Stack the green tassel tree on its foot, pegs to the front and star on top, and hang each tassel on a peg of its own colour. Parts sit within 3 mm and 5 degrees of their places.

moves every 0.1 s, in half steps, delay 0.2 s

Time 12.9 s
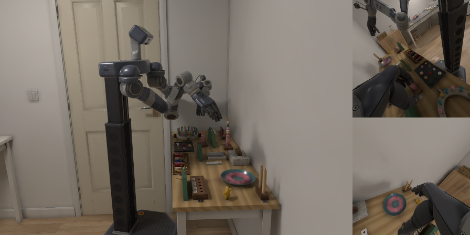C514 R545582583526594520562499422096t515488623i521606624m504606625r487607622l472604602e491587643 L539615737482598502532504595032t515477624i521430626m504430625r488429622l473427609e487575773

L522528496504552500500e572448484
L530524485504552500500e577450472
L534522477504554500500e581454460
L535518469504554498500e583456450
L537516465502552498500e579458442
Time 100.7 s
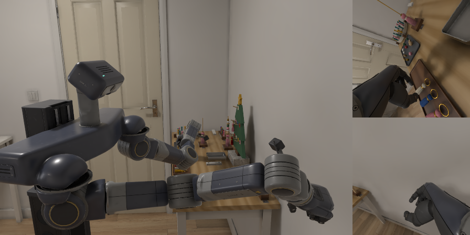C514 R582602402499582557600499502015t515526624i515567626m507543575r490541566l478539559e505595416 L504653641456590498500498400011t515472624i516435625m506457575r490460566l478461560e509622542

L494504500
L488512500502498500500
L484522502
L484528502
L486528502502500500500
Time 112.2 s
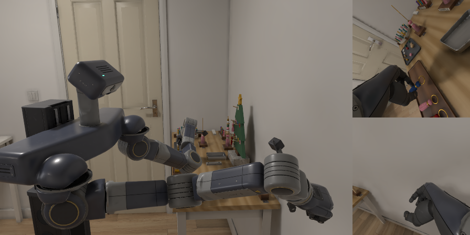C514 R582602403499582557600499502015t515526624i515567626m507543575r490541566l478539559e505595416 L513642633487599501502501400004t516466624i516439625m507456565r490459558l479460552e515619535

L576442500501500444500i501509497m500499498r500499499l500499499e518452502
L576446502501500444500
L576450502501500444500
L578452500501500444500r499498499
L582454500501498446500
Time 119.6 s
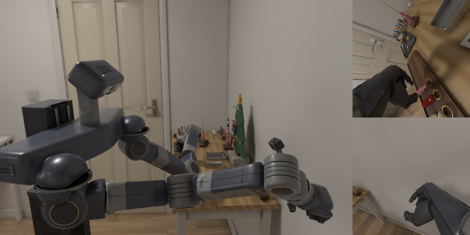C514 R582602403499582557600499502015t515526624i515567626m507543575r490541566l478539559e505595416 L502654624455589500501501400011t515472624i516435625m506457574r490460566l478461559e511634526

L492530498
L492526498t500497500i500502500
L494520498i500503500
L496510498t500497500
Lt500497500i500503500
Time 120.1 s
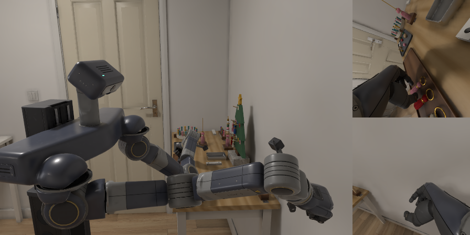C514 R582602403499582557600499502015t515526624i515567626m507543575r490541566l478539559e505595416 L501661624456590501501502400009t515470624i516436625m506457574r490460566l478461559e509637524

Li500503500
Lt500497500i500503500
Lt499501500i499500500
Lt500497499i500503499
Lt500493498i501507498m500500497r500500497l501499498
Lt501491497i502509497
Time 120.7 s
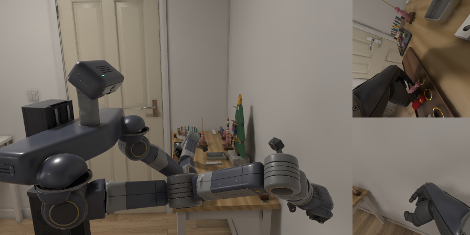C514 R582602403499582557600499502015t515526624i515567626m507543575r490541566l478539559e505595416 L501662624456590501501502400006t515468624i515438625m506457574r490460566l478461559e509638524

L498488498m500500497r500500497l501499497
L500474498500500496500t501492498m500500497r500500497
L512456498500500486500m500500497l500500498
L526442497499500476500m500500497r500500497l500500498
L544438493501500464500m500500497l500500498e534456505
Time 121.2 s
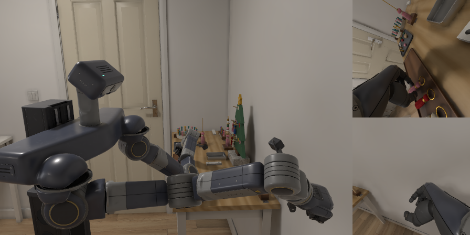C514 R582602403499582557600499502015t515526624i515567626m507543575r490541566l478539559e505595416 L503655624462593501501501400004t515467624i516440625m506456569r490460561l479460555e510635525

L560442493501500452500i500507498m500500497r500499497l500499498
L572452490499500448500
L574462490499498448500m500500497r500499498l500499498
L576470492501498446500
L578476492501500446500i501508498m500499498r500499498l500499498
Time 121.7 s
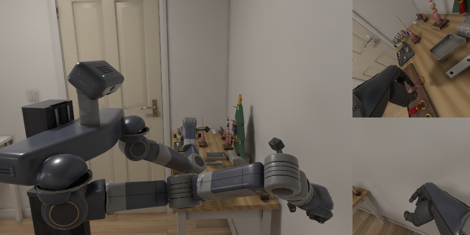C514 R582602403499582557600499502015t515526624i515567626m507543575r490541566l478539559e505595416 L521643622502600501502501400004t515467624i516440625m506456565r490459558l478459553e518624525

L578480492501500446500
L578482492501500446500e516486478
L576484490501500446500t501491498r500498499e513490476
L580486490501498446500e509496474
L584490492501498446500e507502474
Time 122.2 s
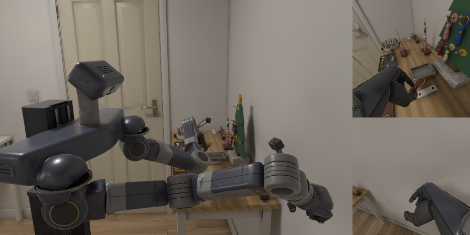C514 R582602403499582557600499502015t515526624i515567626m507543575r490541566l478539559e505595416 L546638620552586502502501400004t515467624i516440625m506455563r490458556l478458551e522620520

L586494492501500446500e505506476
L586496494501500448500
L580498494501498454500
L560502495501498466500
L538502497502498478500
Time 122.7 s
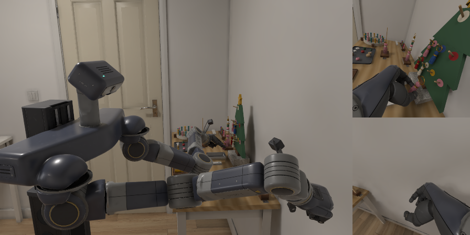C514 R582602403499582557600499502015t515526624i515567626m507543575r490541566l478539559e505595416 L571635619586551503503500400004t515466624i516440625m506455563r490457556l478458551e524621515

L518498498
hold
L498498498500500498500
hold
hold
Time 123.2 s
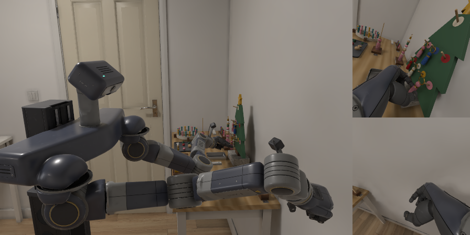C514 R582602403499582557600499502015t515526624i515567626m507543575r490541566l478539559e505595416 L577635619591542504504500400004t515466624i516440625m506455563r490457556l478458551e523623514

L504502498502504500500
L512506500502508500500
L518508500500508500500
L522510500
L522510500500502500500
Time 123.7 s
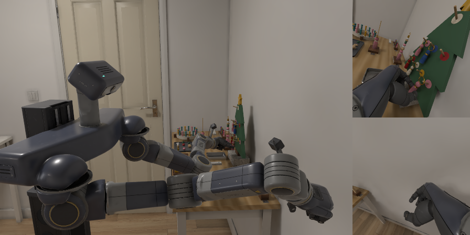C514 R582602403499582557600499502015t515526624i515567626m507543575r490541566l478539559e505595416 L580637619591542500500500400004t515466624i516440625m506455563r490457556l478458551e522623516

L516510500
L510508498
L506508498
hold
hold
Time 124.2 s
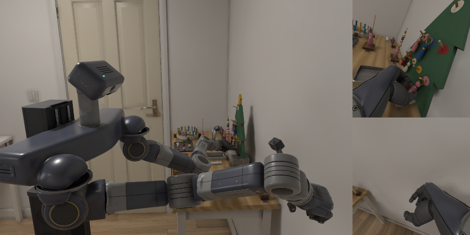C514 R582602403499582557600499502015t515526624i515567626m507543575r490541566l478539559e505595416 L585640619591542499498500400004t515466624i516440625m506455563r490457556l478458551e522623517

L498498498
hold
Lt500494498i501506498
Lt500498499i500502499
L498498500t500501500i500499500
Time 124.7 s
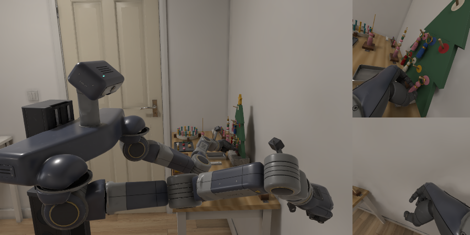C514 R582602403499582557600499502015t515526624i515567626m507543575r490541566l478539559e505595416 L585640619591542499499500400004t515467624i516440625m506455563r490457556l478458551e522623517

Lt500502500i500498500
Lt500503500i500497500
Lt500504500i500496500
Lt500504500i500496500m500500502r500502504l501502504
Lt500503500m500501507l500501503
Lm500500507r500502507l501502506
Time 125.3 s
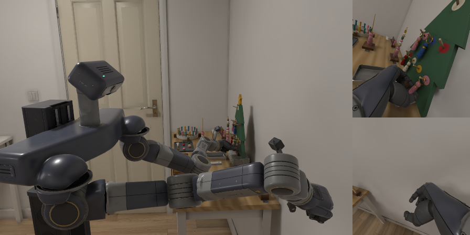C514 R582602403499582557600499502015t515526624i515567626m507543575r490541566l478539559e505595416 L585640619591542499499500400012t515472624i516435625m506455563r490457556l478459551e522623517

Lt500501500r500501504l500501503
Lm500499503r500500504l500500503
Lr500500502l500500502
Lm500500502r500500502
L496498498m500500502r500500502
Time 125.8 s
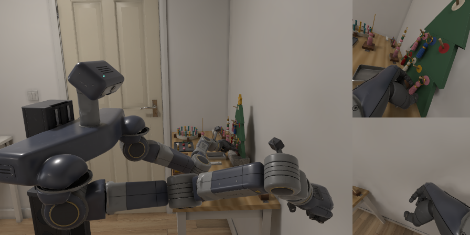C514 R582602403499582557600499502015t515526624i515567626m507543575r490541566l478539559e505595416 L585640619591542499499500400014t515473624i516433625m506455572r490459564l478461558e522623517

L488498498l501500501
L478496496m500500501r500501501
L460496497500500502500m500501501l500500501e500502494
L444496497500500506500i500499500
L430496498500500514500t500496499i500503499
L422496496501500526500t500499500i500501500
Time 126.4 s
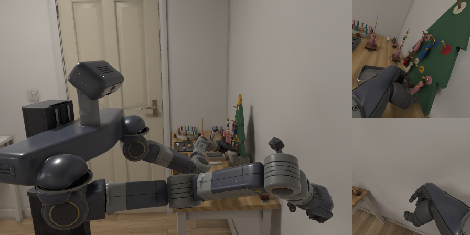C514 R582602403499582557600499502015t515526624i515567626m507543575r490541566l478539559e505595416 L578640619590543499499500400014t515473624i516433625m507456574r490460566l479461559e521625516

L416492496501500538500t500498500i500502500
L414492496501500548500t500495499i500505499m500500498r500499498l501500498
L416492496501500552500t501491498i501508498m500500497r500500497
L420494496501500554500t500501500i500499500m500500501r500500501l500500501e502490514
L422496496499500554500t499505501i499496501e500490514
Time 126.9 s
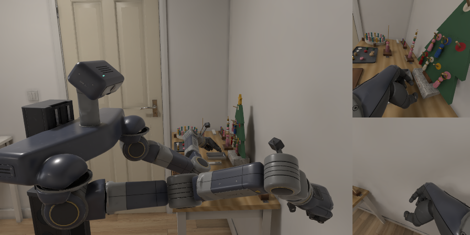C514 R582602403499582557600499502015t515526624i515567626m507543575r490541566l478539559e505595416 L556640618571570500499501400007t515469623i516437624m507457573r490460565l479461558e521625517

L424496496499500554500t499506502i499495502e496498514
L426498496501500552500i499498501e494502514
L426502496501500552500
L428504496501500554500
L428508496501500554500
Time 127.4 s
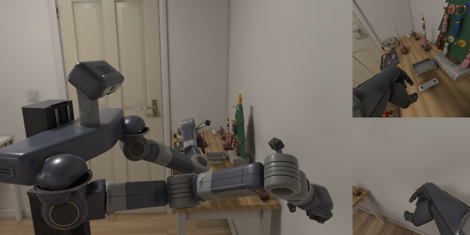C514 R582602403499582557600499502015t515526624i515567626m507543575r490541566l478539559e505595416 L533641617528596501500501400011t515472625i515434626m507457574r490460566l478461560e520625520

L426514496499500552500
L428520496499500552500
L434530495501500550500
L442536495501500544500
L458532497501500534500
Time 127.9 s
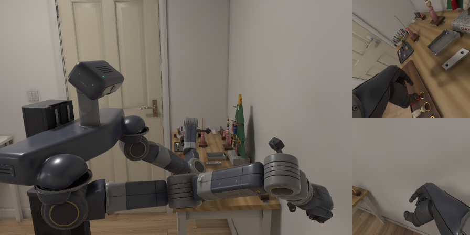C514 R582602403499582557600499502015t515526624i515567626m507543575r490541566l478539559e505595416 L511646616477597501500501400011t515472625i515434626m507457574r490460566l478461560e514633521

L474524499500500522500
L486512498500500510500
hold
hold
hold
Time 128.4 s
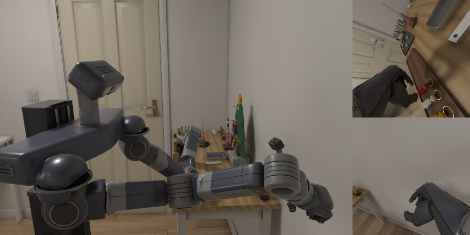C514 R582602403499582557600499502015t515526624i515567626m507543575r490541566l478539559e505595416 L502652615456590501500501400011t515472625i515434626m507457574r490460566l478461560e510638520

hold
L498510498
L496522498498498500500
L492534498
L490538498t500494500i500505500
L492532498
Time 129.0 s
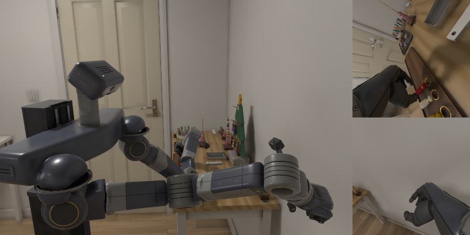C514 R582602403499582557600499502015t515526624i515567626m507543575r490541566l478539559e505595416 L502657615456590500501500400011t515472625i515434626m507457574r490460566l478461560e509640519

L494520498t500494500i500506500
Lt500494500i501506500
Lt501497499i501503499
L498502498t501493497i501507497m500500498r500500498l501500498
Lt502490496i502511496m500500497r500500497
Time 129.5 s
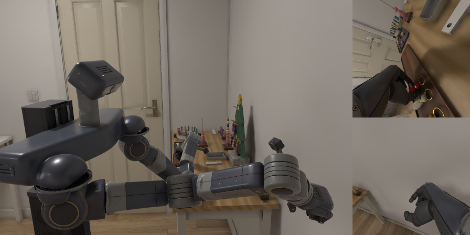C514 R582602402499582557600499502015t515526624i515567626m507543575r490541566l478539559e505595416 L501662615456590500501500400004t514466625i516439626m507457574r490460566l478461560e507642518

Lm500500497l501500497
Lm500500497r500500497
L498498498500500498500m500500497r500500497l500500497
L498490498m500500497
L500476500500500496500m500500497r500500497l500500498
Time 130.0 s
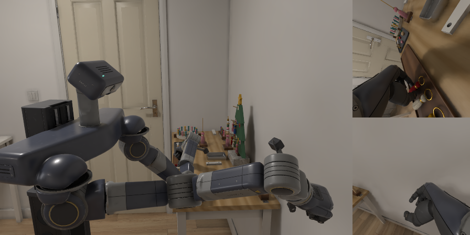C514 R582602403499582557600499502015t515526624i515567626m507543575r490541566l478539559e505595416 L501662615456590500501500400003t515466624i516440625m507456570r491460562l479461556e507642518

L510450502500500488500m500500497l500499498e524470509
L522430502499498476500m500500497r499500497l500499498
L540420503501498464500
L554422507501500454500m500500497r500499498l500499498
L566428511501500448500
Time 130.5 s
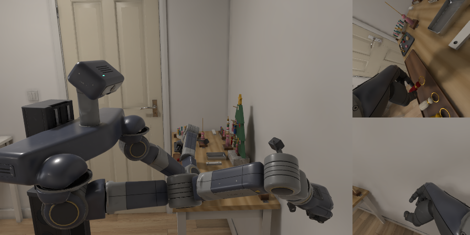C514 R582602403499582557600499502015t515526624i515567626m507543575r490541566l478539559e505595416 L507648616472596500501500400003t515466624i516440625m507456566r490460558l479460553e514634522

L572434510501498446500
L576440510501498446500m500499499r500499499l500499499
L578444510501498444500
L578448508501498444500e522454498
L578450508503500446500r499498499
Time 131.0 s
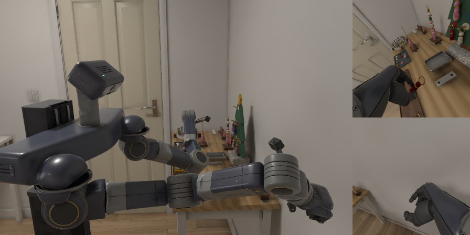C514 R582602403499582557600499502015t515526624i515567626m507543575r490541566l478539559e505595416 L530631619523597500503500400003t515466624i516440625m507455563r490459556l478458551e521618525

L580454508503500444500
L582456510501498444500
L586460510501498446500
L588464508503498448500
L586472508503498450500
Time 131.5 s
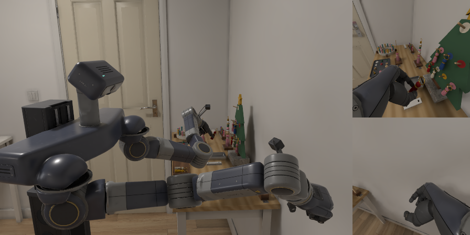C514 R582602403499582557600499502015t515526624i515567626m507543575r490541566l478539559e505595416 L558616623573569502503500400003t515466624i516440625m507455563r490457556l478458551e525611523

L580478506503498456500e506496486
L562488503501498466500e506496486
L540494501502498478500
L518498502502500490500
hold
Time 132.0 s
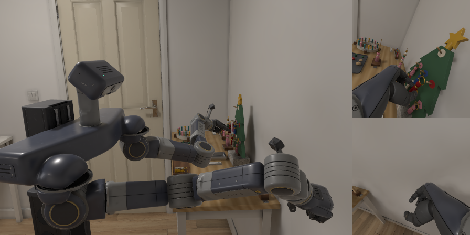C514 R582602403499582557600499502015t515526624i515567626m507543575r490541566l478539559e505595416 L577612624590543504504500400003t515466624i516440625m507455563r490457556l478458551e526609520

hold
hold
L504502498500506500500
L512506500500512500500
L518508502500510500500
L522510500500506500500
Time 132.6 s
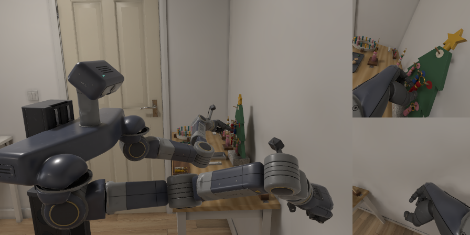C514 R582602403499582557600499502015t515526624i515567626m507543575r490541566l478539559e505595416 L579613624591542500500500400003t515466624i516440625m507455563r490457556l478458551e525610523

L520510500
L516510498
L510508498
L506506498
L502504500
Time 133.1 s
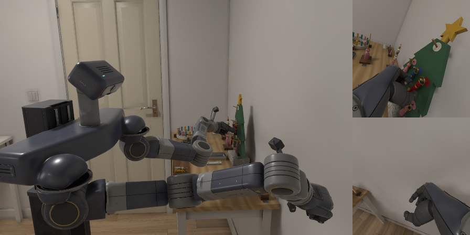C514 R582602403499582557600499502015t515526624i515567626m507543575r490541566l478539559e505595416 L584616625591542497497500400003t515466624i516440625m507455563r490457556l478458551e525610524

hold
hold
hold
Lt501495499i500505499
Lt500501500i500501500
Lt500502500i500499500
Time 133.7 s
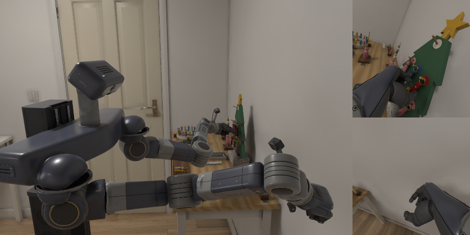C514 R582602403499582557600499502015t515526624i515567626m507543575r490541566l478539559e505595416 L585617625591542497497500400003t515466624i516440625m507455563r490457556l478458551e525610524

Lt500502500i500497500
Lt500503500i500496500
Lt500505500i500494500m500500502r500501502l500501501
Li499496500m500503504r501503503l501502505
Lm500502508r500502506l500501503
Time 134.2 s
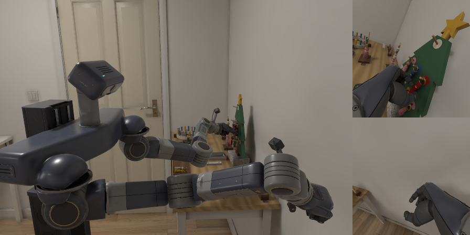C514 R582602403499582557600499502015t515526624i515567626m507543575r490541566l478539559e505595416 L585617625591542497497500400009t515470624i516436626m507455563r490457556l478458551e525610524

Lm499501507r500501504l501502506
Lm500500503
Lm500500502r500500502
Lm500500502r500500502l500500502
Lm499499503r500500502
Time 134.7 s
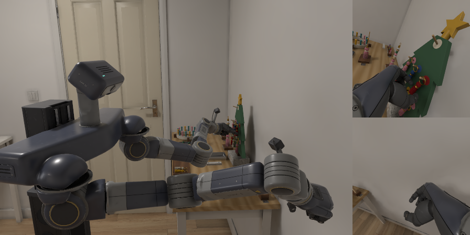C514 R582602403499582557600499502015t515526624i515567626m507543575r490541566l478539559e505595416 L585617625591542497497500400013t515473624i515433626m507458571r490460562l479461558e525610524

Lr500500502
Lr500500502
L492496498m500499501r500500502
L482496496
L468498497m500500501
L454498497500500502500
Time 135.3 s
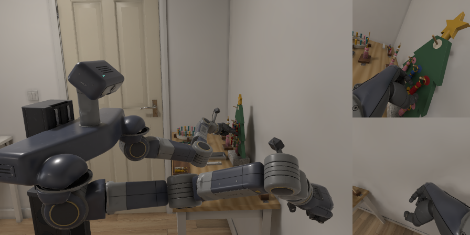C514 R582602403499582557600499502015t515526624i515567626m507543575r490541566l478539559e505595416 L583617625591542497497500400014t515473624i515433626m506456574r490460566l478461559e525611524

L438500493500500510500t500499500i500502500
L424502490500500520500
L416506486501500532500e498504500
L412512484501500542500t500499500e498504500
L412518480501500550500e498506500
